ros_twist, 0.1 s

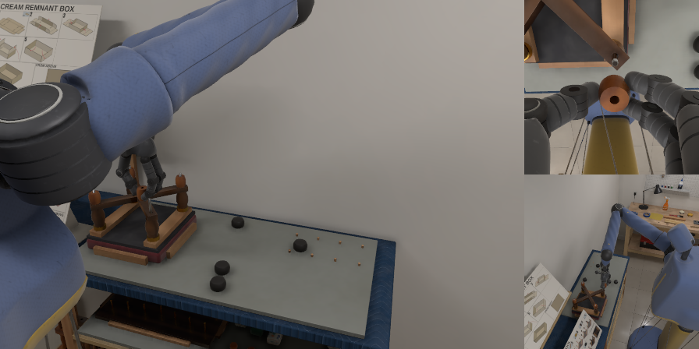R 579 -22 255, 1 0 -100, -9 -100 0, 21, tips 0 -22 176, 15 23 178, -15 21 178. Base. Camera -352 -666 801, 87 27 -41, 30 -95 1

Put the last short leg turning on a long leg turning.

twist: {linear: {x: 0.022, y: -0.001, z: -0.006}, angular: {x: 0.00, y: 0.00, z: 0.00}}
gripper: {position: 0.007}
thumb: {thumb_x: 0.000, thumb_y: 0.000, thumb_z: 0.000}
index: {index_x: 0.000, index_y: 0.000, index_z: 0.000}
middle: {middle_x: 0.000, middle_y: 0.000, middle_z: 0.000}
cmd_vel: {linear: {x: 0.000, y: 0.000}, angular: {z: 0.00}}
